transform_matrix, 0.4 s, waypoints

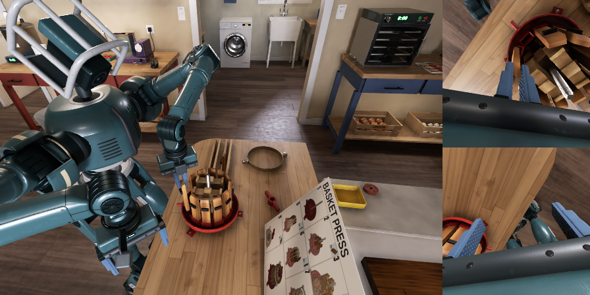R 385 -272 1003, 1 1 -100, -57 -82 -1, 106. L 343 -21 974, 0 1 -100, 70 72 0, 11. Base. Camera 665 -440 1504, -31 73 -61, 93 38 -2
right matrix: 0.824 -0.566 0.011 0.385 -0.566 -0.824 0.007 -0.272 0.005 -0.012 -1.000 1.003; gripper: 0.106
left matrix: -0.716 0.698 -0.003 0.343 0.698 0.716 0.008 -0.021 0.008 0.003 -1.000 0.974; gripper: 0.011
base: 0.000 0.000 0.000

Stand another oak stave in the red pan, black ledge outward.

right matrix: 0.824 -0.566 0.011 0.385 -0.566 -0.824 0.008 -0.272 0.005 -0.013 -1.000 1.003
left matrix: -0.715 0.699 0.001 0.347 0.699 0.715 0.005 -0.020 0.003 0.004 -1.000 0.971; gripper: 0.000
